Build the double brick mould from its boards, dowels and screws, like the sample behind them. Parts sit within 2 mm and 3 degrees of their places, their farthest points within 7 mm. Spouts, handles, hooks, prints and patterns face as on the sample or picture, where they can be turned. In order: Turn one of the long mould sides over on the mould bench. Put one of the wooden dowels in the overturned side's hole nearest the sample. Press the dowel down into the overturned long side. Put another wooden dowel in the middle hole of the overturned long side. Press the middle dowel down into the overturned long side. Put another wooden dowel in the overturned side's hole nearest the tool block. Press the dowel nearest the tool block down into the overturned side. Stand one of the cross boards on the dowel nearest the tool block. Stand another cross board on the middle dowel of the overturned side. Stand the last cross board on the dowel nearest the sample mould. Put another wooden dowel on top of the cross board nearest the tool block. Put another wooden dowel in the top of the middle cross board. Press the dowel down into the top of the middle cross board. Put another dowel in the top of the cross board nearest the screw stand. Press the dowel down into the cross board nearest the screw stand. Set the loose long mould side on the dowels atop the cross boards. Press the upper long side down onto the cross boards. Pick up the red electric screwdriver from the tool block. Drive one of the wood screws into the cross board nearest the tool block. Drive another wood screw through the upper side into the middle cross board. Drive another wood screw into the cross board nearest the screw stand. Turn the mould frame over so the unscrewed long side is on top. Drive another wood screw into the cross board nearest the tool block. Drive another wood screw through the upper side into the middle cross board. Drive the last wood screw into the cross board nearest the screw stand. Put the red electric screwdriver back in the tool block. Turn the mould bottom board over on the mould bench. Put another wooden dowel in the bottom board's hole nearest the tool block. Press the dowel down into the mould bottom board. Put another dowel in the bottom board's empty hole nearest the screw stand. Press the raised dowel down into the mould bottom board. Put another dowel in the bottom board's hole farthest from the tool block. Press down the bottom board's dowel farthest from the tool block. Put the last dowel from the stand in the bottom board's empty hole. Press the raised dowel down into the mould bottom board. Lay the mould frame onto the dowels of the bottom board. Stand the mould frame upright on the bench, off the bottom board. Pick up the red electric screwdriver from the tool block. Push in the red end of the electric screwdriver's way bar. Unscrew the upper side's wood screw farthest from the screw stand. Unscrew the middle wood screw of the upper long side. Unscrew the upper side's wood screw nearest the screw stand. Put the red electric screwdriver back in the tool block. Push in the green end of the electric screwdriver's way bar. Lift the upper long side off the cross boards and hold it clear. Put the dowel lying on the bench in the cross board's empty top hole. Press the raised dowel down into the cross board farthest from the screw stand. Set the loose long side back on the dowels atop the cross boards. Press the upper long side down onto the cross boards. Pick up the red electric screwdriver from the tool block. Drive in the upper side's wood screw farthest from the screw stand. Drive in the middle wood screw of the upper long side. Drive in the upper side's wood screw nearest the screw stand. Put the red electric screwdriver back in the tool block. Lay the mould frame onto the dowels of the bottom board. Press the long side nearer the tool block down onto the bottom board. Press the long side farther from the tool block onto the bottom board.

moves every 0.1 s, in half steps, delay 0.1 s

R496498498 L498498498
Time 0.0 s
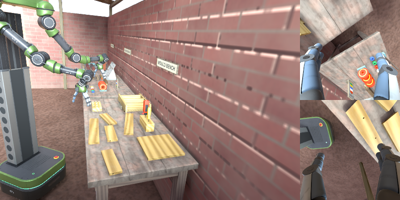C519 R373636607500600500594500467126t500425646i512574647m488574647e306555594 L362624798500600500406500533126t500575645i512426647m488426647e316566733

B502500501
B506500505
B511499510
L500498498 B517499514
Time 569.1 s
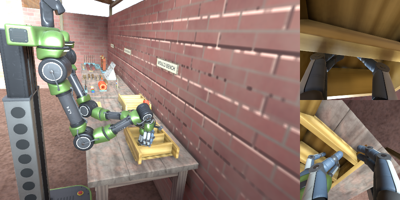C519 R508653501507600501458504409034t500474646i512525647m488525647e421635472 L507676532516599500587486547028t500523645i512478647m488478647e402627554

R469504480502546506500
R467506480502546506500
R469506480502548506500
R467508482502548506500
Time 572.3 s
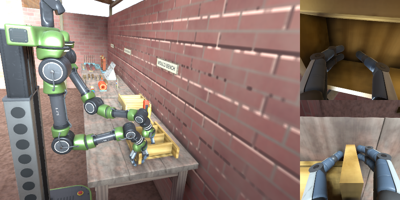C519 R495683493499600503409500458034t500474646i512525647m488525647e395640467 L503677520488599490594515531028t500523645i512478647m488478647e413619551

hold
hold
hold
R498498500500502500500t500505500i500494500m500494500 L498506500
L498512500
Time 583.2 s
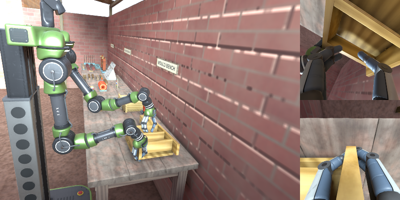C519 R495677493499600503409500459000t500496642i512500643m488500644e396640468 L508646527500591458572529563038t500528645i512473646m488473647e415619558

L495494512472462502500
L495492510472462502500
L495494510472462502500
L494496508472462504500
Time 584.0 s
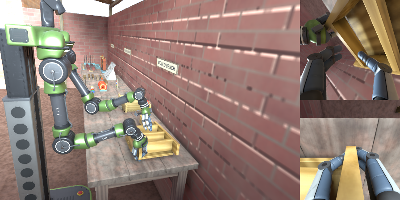C519 R495677493499600503409500459000t500496642i512500643m488500644e396640468 L507644530524573435538554575038t500528645i512473646m488473647e408625564

L494496508472462506500
L494498508474462506500
L496496508474462506500
L494496508474462508500
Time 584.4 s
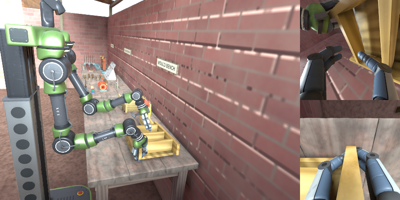C519 R495677493499600503409500459000t500496642i512500643m488500644e396640468 L507643531537563432519567572038t500528645i512473646m488473647e403628566

Rt500523485i500481488m500481488 L494496508474462508500
L494498506474462508500
L494498506475462510500
L494496506475462510500
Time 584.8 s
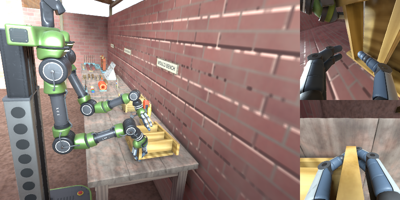C519 R495677493499600503409500459000t500496642i512500643m488500644e396640468 L507643532552553433497579561038t500528645i512473646m488473647e398631567

L494498506475462510500
L496498506477460509500
L496498506477460509500
L494498504477462511500
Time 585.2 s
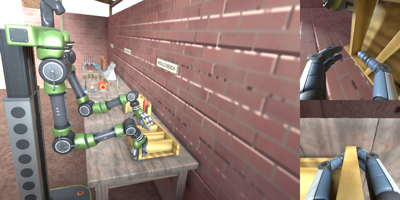C519 R495677493499600503409500459000t500496642i512500643m488500644e396640468 L507643533563548439481586548038t500528645i512473646m488473647e395632568

L494498504477462511500
L496498504477462511500
L496498504477462511500
L496498506477462513500
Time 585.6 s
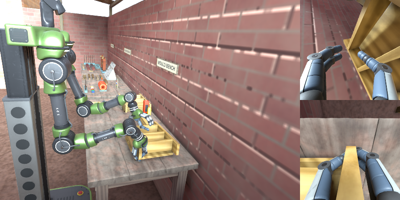C519 R495677493499600503409500459000t500496642i512500643m488500644e396640468 L507643534574544450464590526038t500528645i512473646m488473647e392633567

L496498506477462513500
L496500506477462513500
L496500506477462513500
L496500504477462515500
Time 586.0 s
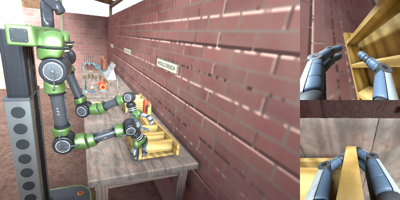C519 R495677493499600503409500459000t500496642i512500643m488500644e396640468 L507643536580544460455589507038t500528645i512473646m488473647e391634567

L496498504477462515500
L496500504477462515500
L496500504479464515500
L496500504487476511500
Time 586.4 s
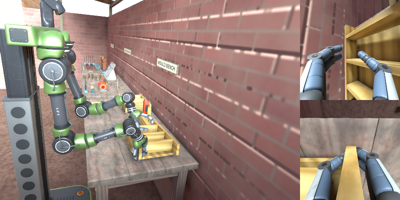C519 R495677493499600503409500459000t500496642i512500643m488500644e396640468 L507643537584548475447583480038t500528645i512473646m488473647e390634566

hold
hold
hold
L498496502498498500500
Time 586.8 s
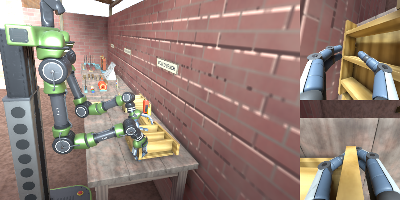C519 R495677493499600503409500459000t500496642i512500643m488500644e396640468 L507643537584550479446580473038t500528645i512473646m488473647e391634566

L498498502492486504500
L498498504487474511500
L496500504481466515500
L496500504479464517500
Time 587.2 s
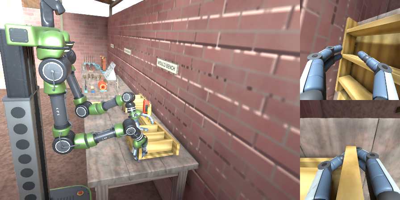C519 R495677493499600503409500459000t500496642i512500643m488500644e396640468 L508643538584552485446576464038t500528645i512473646m488473647e391634566

L496500504479464519500
L498500504479464519500
L498500506479462519500
L498502506479462519500
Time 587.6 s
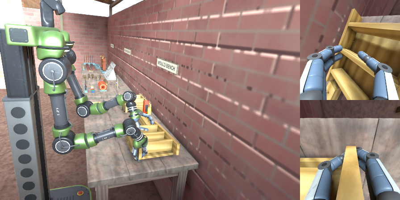C519 R495677493499600503409500459000t500496642i512500643m488500644e396640468 L507644539579561496448564443038t500528645i512473646m488473647e393633565

L498500506479464521500
L498502506479464521500
L498502506479464521500
L498502506479464521500
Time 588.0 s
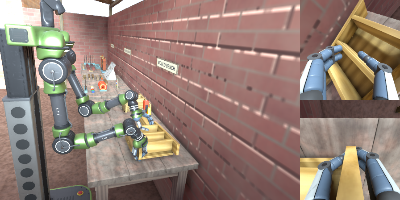C519 R495677493499600503409500459000t500496642i512500643m488500644e396640468 L507645540571570505456549425038t500528645i512473646m488473647e397631565

L498502506479464523500
L500502508479464523500
L500502508479464523500
L500502508481466523500
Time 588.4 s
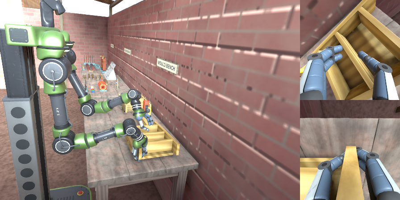C519 R495677493499600503409500459000t500496642i512500643m488500644e396640468 L508646541559580510469534411038t500528645i512473646m488473647e401629564

L498502508481466525500
L498504508481466525500
L500504508479466525500
L500504508479466525500
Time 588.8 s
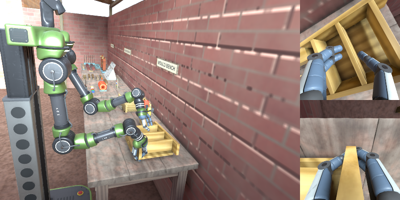C519 R495677493499600503409500459000t500496642i512500643m488500644e396640468 L508647542544589511484519403038t500528645i512473646m488473647e406626565

L500504508481466525500
L498506508482466527500
Rt500523486m500480488 L500506508482468527500
L500506508482468527500
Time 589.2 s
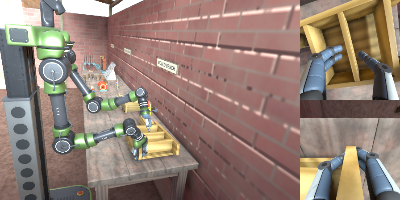C519 R495677493499600503409500459000t500496642i512500643m488500644e396640468 L508649543526596507503507400038t500528645i512473646m488473647e411623566

L501506510482468527500
L501506510482468529500
L499508510482468529500
L500506508482470527500
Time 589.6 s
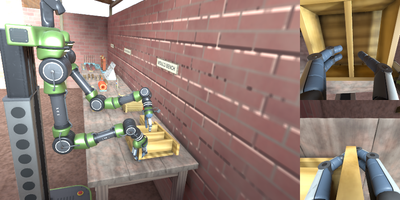C519 R495677493499600503409500459000t500496642i512500643m488500644e396640468 L508650545508600500522498402038t500528645i512473646m488473647e416620567

L498504506487478519500
L498500504
hold
hold
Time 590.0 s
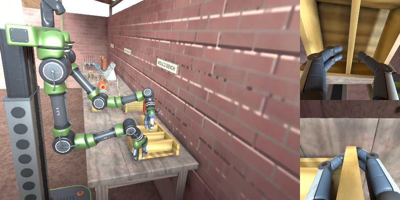C519 R495677493499600503409500459000t500496642i512500643m488500644e396640468 L508651545498600493534494406038t500528645i512473646m488473647e419617569

L502522498t500497500i500503500m500503500
L504548496500502496500t500492498i500506499m500507499
L504566494t500497500i500503500m500503500
L500568494t500490497i500508498m500508498
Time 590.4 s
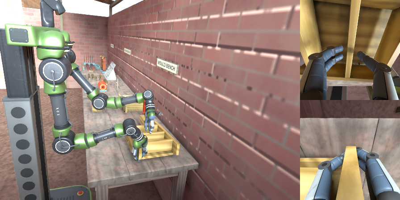C519 R495677493499600503409500459000t500496642i512500643m488500644e396640468 L509658545499600493533494406029t500523644i512477646m488478646e418618569

L498560496t500502501i500499500m500498500
L496550498i500498501
L496530498m500496501
Li500498501
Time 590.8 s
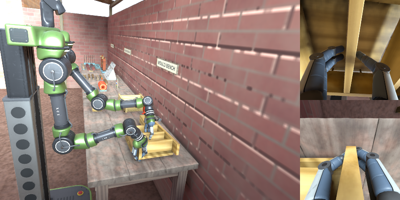C519 R495677493499600503409500459000t500496642i512500643m488500644e396640468 L509667544499600493533494406030t500524645i512477646m488477646e417619569

hold
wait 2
Lt500499500i500502500m500502500
Lt500495500i500505500m500505500
Li500505500
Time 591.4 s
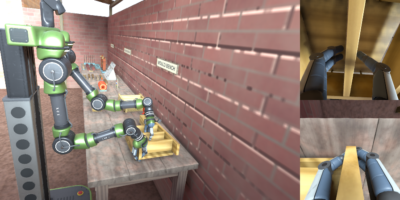C519 R495677493499600503409500459000t500496642i512500643m488500644e396640468 L509668544500600493533493406031t500524645i512477647m488477647e417619569

Lt500495500i500505500m500505500
Lt500495500i500505500m500505500
Lt500495500i500505500m500505500
Lt500495500i500505500m500505500
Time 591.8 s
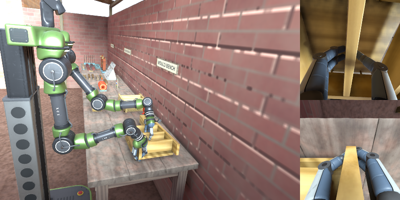C519 R495677493499600503409500459000t500496642i512500643m488500644e396640468 L509668544500600493533493406019t500518645i512483647m488483647e417619569

Lt500495500i500501500m500501500
Lt500492497i500507498m500507498
L498498500t500480490i500517493m500516493
Lt500470482i500526487m500526488
Lt500470481i500527486m500526487
Lt500470482i500528487m500527487
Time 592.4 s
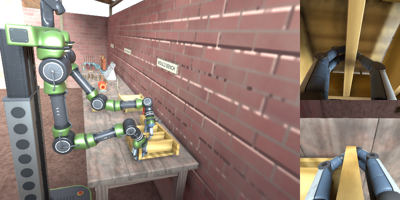C519 R495677493499600503409500459000t500496642i512500643m488500644e396640468 L509668544499600493533494406012t500513644i512485646m488485646e417619569

Li500527487
Ri500480487m500480487
hold
hold
hold
Rt500522487m500482490
L498494502
Rm500482489
Rt500522486
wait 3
R498494500 L498492502
R498496500 L498486502500498500500
L498484502
Rt500524483i500481488 L498480502
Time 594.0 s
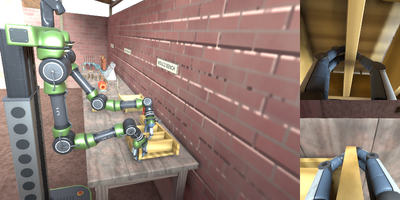C519 R495677493499600503409500459000t500496642i512499643m488500643e396640468 L509668544499600493533494406012t500514644i512485646m488485646e417619569

R496492500 L498476502
R496490500t500524484 L498474502
R496488500t500523485 L498472502
R496490500 L498474502
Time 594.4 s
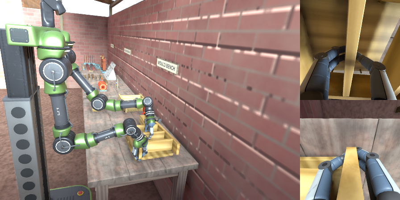C519 R495676493499600503409500459000t500498641i512499642m488499643e396640468 L509667544499600493534494406012t500514644i512485647m488485646e417619569

R494490500 L498474500
R496492500 L498476500
R496494500 L498470500
hold
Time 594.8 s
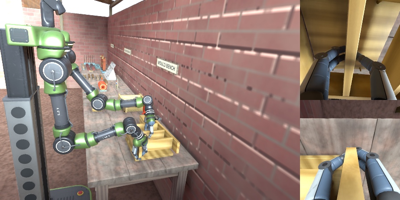C519 R495675493499600503409500459000t500498641i512499642m488499643e397640468 L509665544499600493534494406012t500514644i512485647m488485646e417619569

hold
hold
hold
R498474500
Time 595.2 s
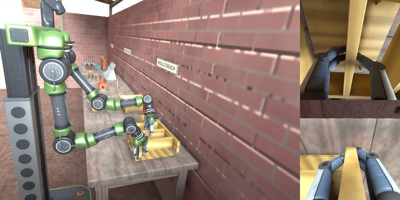C519 R495674493499600503409500459000t500498641i512499642m488499643e397640468 L509663544499600494534494406012t500514644i512485647m488485646e417618569

L498486502498500498500
hold
hold
hold
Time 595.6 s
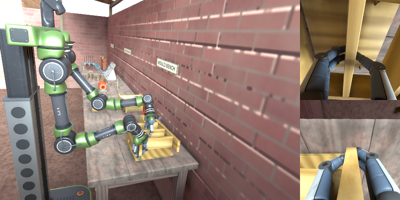C519 R495671493499600502409500459000t500498641i512499642m488499643e398640468 L509662544500600493533494406012t500514644i512485647m488485646e417619569

R496496500t500521486i500482489m500484490
R496520500t500511494i500491495m500492496
Rt500499500i500501500m500501500
Rt500497499i500503500m500503500
Rt500497499i500504500m500504500
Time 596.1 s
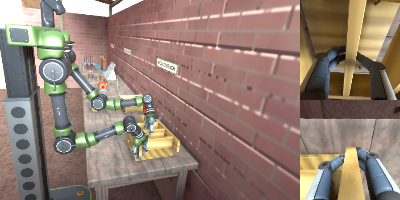C519 R495674493499600502409500459000t500496642i512500643m488500644e397640468 L509663544500600493534494406012t500514644i512485647m488485646e417619569

Rt500486501i500516502m500516502
Rt500480503i500523504m500523503
Ri500521504m500521503
Rt500489503
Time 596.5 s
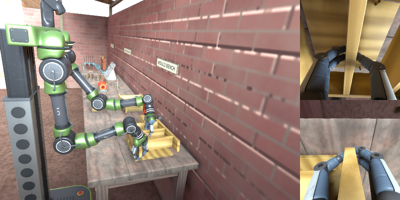C519 R495674493499600503409500459011t500485643i512512645m488512645e397640468 L509663544500600493534494406012t500514644i512485647m488485647e417619569

Ri500506501
Rt500498501
hold
hold
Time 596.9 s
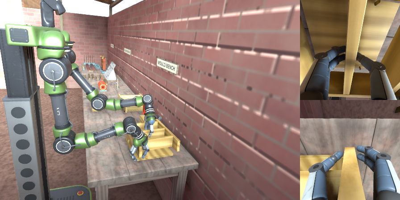C519 R495674493499600503409500459034t500474645i512525647m488525646e397640468 L509663544500600493534494406012t500514644i512485647m488485647e417619569

R501504490
R506512472
R515510447
R524502424
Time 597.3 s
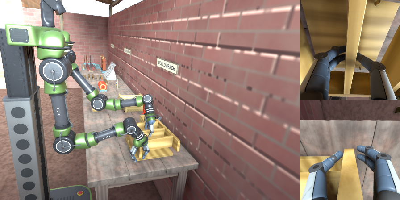C519 R496675491499600503409500459034t500474645i512525647m488525647e397640468 L509663544500600493534494406012t500514645i512485647m488485647e417619569

R529474414
R527440414
R520432435
R510452463 Lt500471483i500528485m500528485
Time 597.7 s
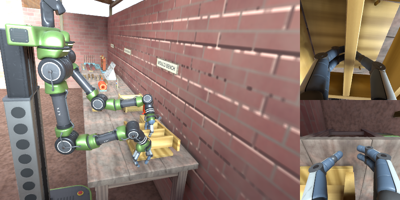C519 R500672477499600503409500459034t500474645i512525647m488525647e401639467 L509663544500600493534494406012t500514644i512485647m488485647e417619569

hold
L496490500500500500500
hold
hold
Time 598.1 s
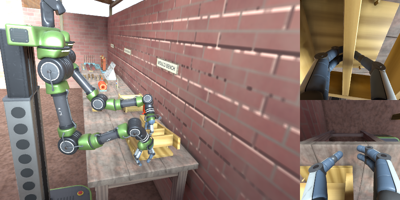C519 R502666473499600503409500459034t500474645i512525647m488525647e405639466 L509663544500600493534493406012t500513644i512485647m488485647e417619569

hold
L498488502
hold
hold
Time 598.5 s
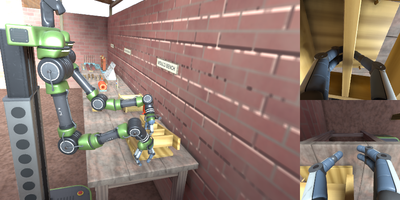C519 R502666473499600503409500459034t500474645i512525647m488525647e405639466 L509663544499600493534493406012t500513644i512485647m488485647e417619569

hold
Lt500472484
hold
L490484495
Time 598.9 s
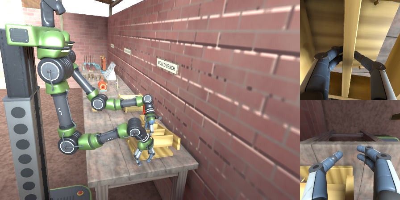C519 R502666473499600503409500459034t500474645i512525647m488525647e405639466 L509663544499600493534493406012t500513644i512485647m488485647e417618569

L462464474
L431446456
L403438452
L388442466
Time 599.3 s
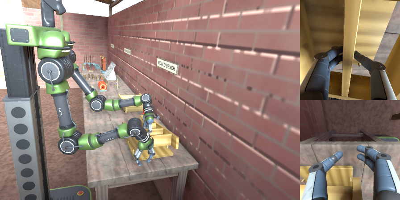C519 R502667473499600503409500459034t500474645i512525647m488525647e405639466 L505659541500600493534493406012t500513644i512485647m488485647e414621567

L380454495
L379468525
L385486553
L398498564
